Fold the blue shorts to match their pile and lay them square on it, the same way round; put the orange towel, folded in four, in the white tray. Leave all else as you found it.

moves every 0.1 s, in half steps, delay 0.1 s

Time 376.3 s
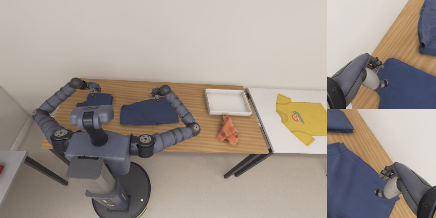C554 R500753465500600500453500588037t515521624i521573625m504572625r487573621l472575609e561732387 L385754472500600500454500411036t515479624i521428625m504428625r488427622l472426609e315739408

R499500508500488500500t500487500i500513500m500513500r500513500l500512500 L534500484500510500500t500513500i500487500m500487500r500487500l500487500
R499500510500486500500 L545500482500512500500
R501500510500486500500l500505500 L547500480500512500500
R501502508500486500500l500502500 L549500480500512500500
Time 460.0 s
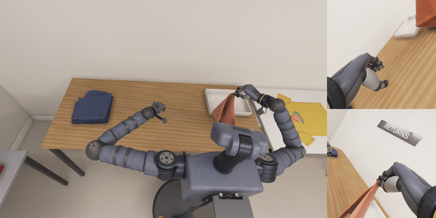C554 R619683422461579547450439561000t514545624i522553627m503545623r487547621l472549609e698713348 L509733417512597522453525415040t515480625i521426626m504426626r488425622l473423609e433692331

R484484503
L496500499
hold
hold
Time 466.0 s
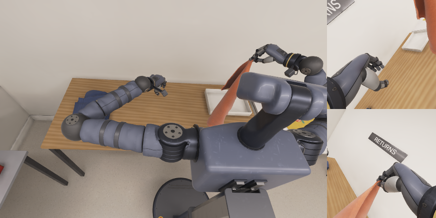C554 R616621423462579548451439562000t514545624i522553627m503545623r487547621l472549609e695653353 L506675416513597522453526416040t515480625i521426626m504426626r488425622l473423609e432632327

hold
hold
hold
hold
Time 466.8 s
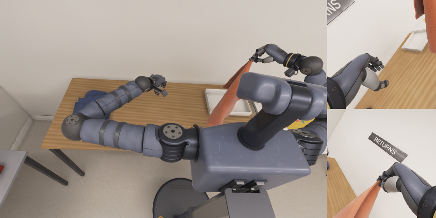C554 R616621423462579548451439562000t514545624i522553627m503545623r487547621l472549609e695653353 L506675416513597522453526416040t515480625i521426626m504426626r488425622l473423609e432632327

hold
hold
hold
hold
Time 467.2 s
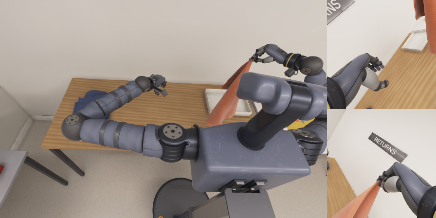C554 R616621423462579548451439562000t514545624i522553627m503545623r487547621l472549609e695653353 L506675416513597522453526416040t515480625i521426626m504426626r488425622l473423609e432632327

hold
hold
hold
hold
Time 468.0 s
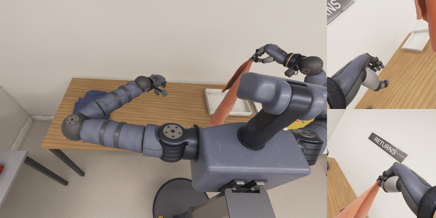C554 R616621423462579548451439562000t514545624i522553627m503545623r487547621l472549609e695653353 L506675416513597522453526416040t515480625i521426626m504426626r488425622l473423609e432632327

hold
hold
hold
hold
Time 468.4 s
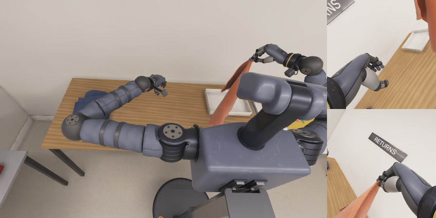C554 R616621423462579548451439562000t514545624i522553627m503545623r487547621l472549609e695653353 L506675416513597522453526416040t515480625i521426626m504426626r488425622l473423609e432632327

hold
hold
hold
hold
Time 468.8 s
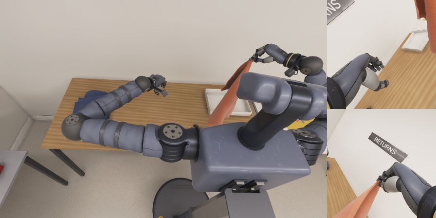C554 R616621423462579548451439562000t514545624i522553627m503545623r487547621l472549609e695653353 L506675416513597522453526416040t515480625i521426626m504426626r488425622l473423609e432632327

hold
hold
hold
hold
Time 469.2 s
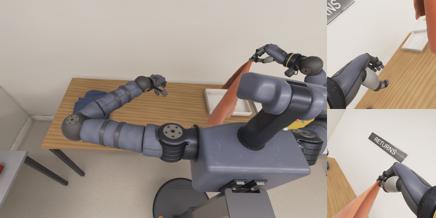C554 R616621423462579548451439562000t514545624i522553627m503545623r487547621l472549609e695653353 L506675416513597522453526416040t515480625i521426626m504426626r488425622l473423609e432632327

hold
hold
hold
hold
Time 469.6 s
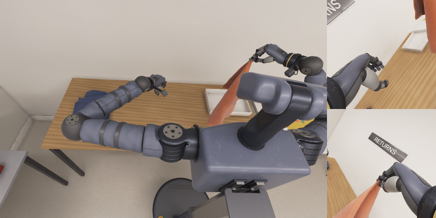C554 R616621423462579548451439562000t514545624i522553627m503545623r487547621l472549609e695653353 L506675416513597522453526416040t515480625i521426626m504426626r488425622l473423609e432632327

hold
hold
hold
hold
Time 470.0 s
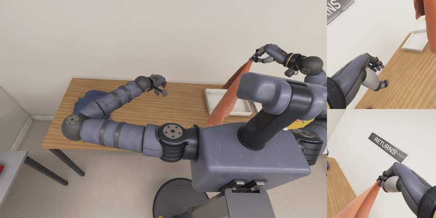C554 R616621423462579548451439562000t514545624i522553627m503545623r487547621l472549609e695653353 L506675416513597522453526416040t515480625i521426626m504426626r488425622l473423609e432632327

hold
hold
hold
hold
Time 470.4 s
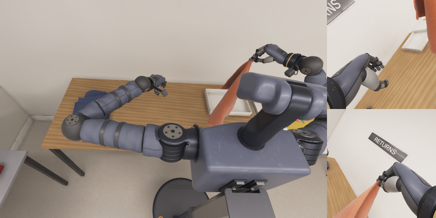C554 R616621423462579548451439562000t514545624i522553627m503545623r487547621l472549609e695653353 L506675416513597522453526416040t515480625i521426626m504426626r488425622l473423609e432632327

hold
hold
hold
hold
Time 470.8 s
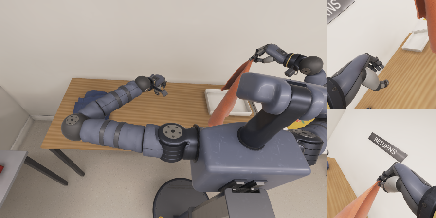C554 R616621423462579548451439562000t514545624i522553627m503545623r487547621l472549609e695653353 L506675416513597522453526416040t515480625i521426626m504426626r488425622l473423609e432632327

hold
hold
hold
hold
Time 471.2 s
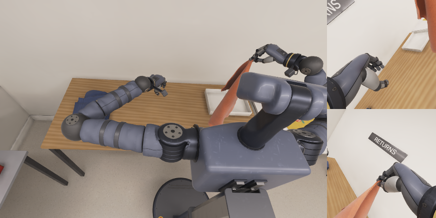C554 R616621423462579548451439562000t514545624i522553627m503545623r487547621l472549609e695653353 L506675416513597522453526416040t515480625i521426626m504426626r488425622l473423609e432632327

hold
hold
hold
hold
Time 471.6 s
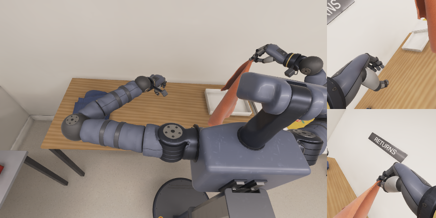C554 R616621423462579548451439562000t514545624i522553627m503545623r487547621l472549609e695653353 L506675416513597522453526416040t515480625i521426626m504426626r488425622l473423609e432632327

hold
hold
hold
hold
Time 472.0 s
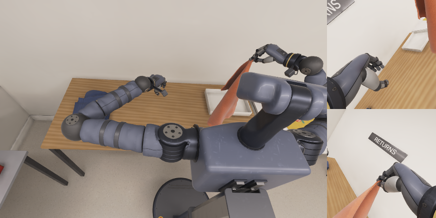C554 R616621423462579548451439562000t514545624i522553627m503545623r487547621l472549609e695653353 L506675416513597522453526416040t515480625i521426626m504426626r488425622l473423609e432632327

hold
hold
hold
hold
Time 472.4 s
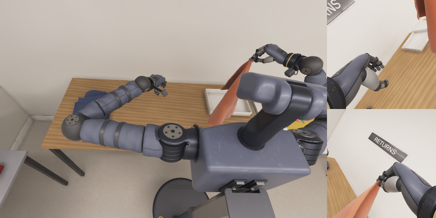C554 R616621423462579548451439562000t514545624i522553627m503545623r487547621l472549609e695653353 L506675416513597522453526416040t515480625i521426626m504426626r488425622l473423609e432632327

hold
hold
hold
hold
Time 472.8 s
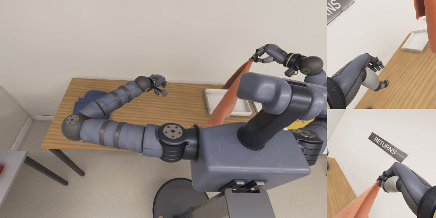C554 R616621423462579548451439562000t514545624i522553627m503545623r487547621l472549609e695653353 L506675416513597522453526416040t515480625i521426626m504426626r488425622l473423609e432632327

hold
hold
hold
hold
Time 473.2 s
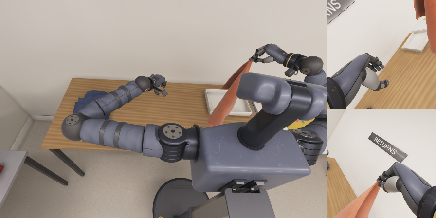C554 R616621423462579548451439562000t514545624i522553627m503545623r487547621l472549609e695653353 L506675416513597522453526416040t515480625i521426626m504426626r488425622l473423609e432632327

hold
hold
L515500503499498494500r500501500
L528500506495496489500t500502500i500497500m500498500r500498500l500498500
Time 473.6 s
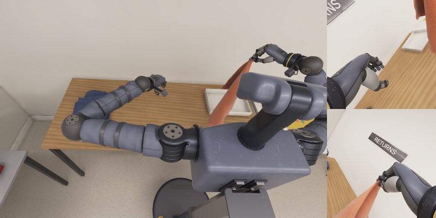C554 R616621423462579548451439562000t514545624i522553627m503545623r487547621l472549609e695653353 L506675416513597522453526416040t515480625i521426626m504426626r488425622l473423609e432632327

L535500509495494485500
L535502511495494485500
L537502508495494485500
L537500508495494485500
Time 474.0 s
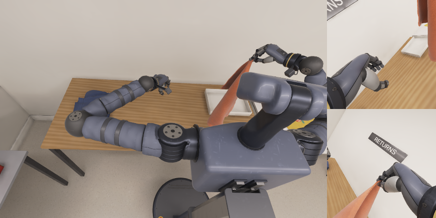C554 R616621423462579548451439562000t514545624i522553627m503545623r487547621l472549609e695653353 L513675418522596520459527413043t515482625i521423626m504424626r488423622l473422609e433634333

L539500508494494483500
L541500509494494481500
L543502511493494479500
L546502512491492479500
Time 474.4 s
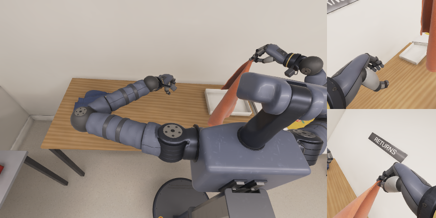C554 R616621423462579548451439562000t514545624i522553627m503545623r487547621l472549609e695653353 L522675420533593516466528410044t515482625i521423626m504424626r488423622l473422609e435637339

L548502512491492479500
L550502511493492479500e514514534
L552502511493492477500
L554500513492492475500
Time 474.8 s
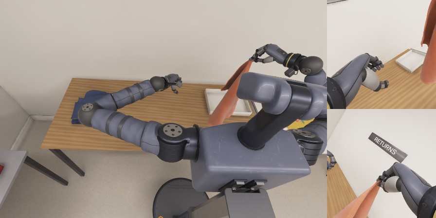C554 R616621423462579548451439562000t514545624i522553627m503545623r487547621l472549609e695653353 L531675422545588513474527407044t515482625i521423626m504424626r488423622l473422609e438640347

L554502513490490475500
L556502512490490475500
L556502512490492475500
L556504512492492475500
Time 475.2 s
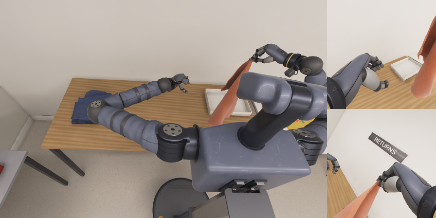C554 R616621423462579548451439562000t514545624i522553627m503545623r487547621l472549609e695653353 L544675425559580511486524404044t515482625i521423626m504424626r488423622l473422609e443647355

L556502512492490475500
L554504513491490477500
L552502513491492477500
L552502511493492477500e538542522
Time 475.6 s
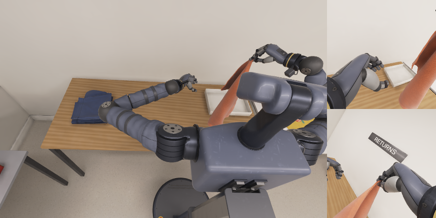C554 R616621423462579548451439562000t514545624i522553627m503545623r487547621l472549609e695653353 L558676428574567511497519402044t515482625i521423626m504424626r488423622l473422609e451656361

L551504509493492477500e537542520
L547504510493492479500e540544516
L545502510494492481500
L543502509494494481500
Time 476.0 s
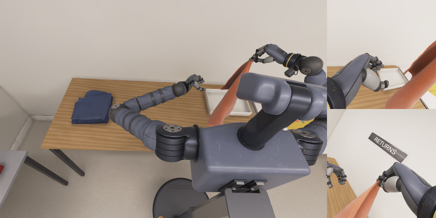C554 R616621423462579548451439562000t514545624i522553627m503545623r487547621l472549609e695653353 L569676430583554512505513401044t515482625i521423626m504424626r488423622l473422609e459666366

L541502507494494483500
L539502508494494483500
L538502506494494483500
L536502506495494485500
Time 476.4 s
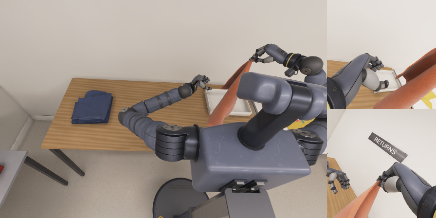C554 R616621423462579548451439562000t514545624i522553627m503545623r487547621l472549609e695653353 L579676432589543513511507401044t515482625i521423626m504424626r488423622l473422609e468675367

L534502507495494487500
L530502508495494487500
L519502504496496491500
hold
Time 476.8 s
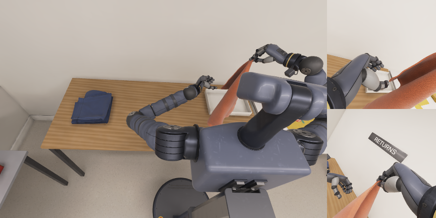C554 R616621423462579548451439562000t514545624i522553627m503545623r487547621l472549609e695653353 L586676434593534516516501401044t515482625i521423626m504424626r488423622l473422609e477682367

L500498498
hold
hold
L500500500
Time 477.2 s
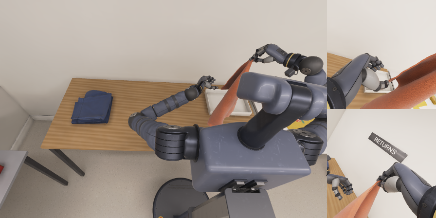C554 R616621423462579548451439562000t514545624i522553627m503545623r487547621l472549609e695653353 L587676434593533516517500401044t515482625i521423626m504424626r488423622l473422609e478683367

hold
hold
hold
hold
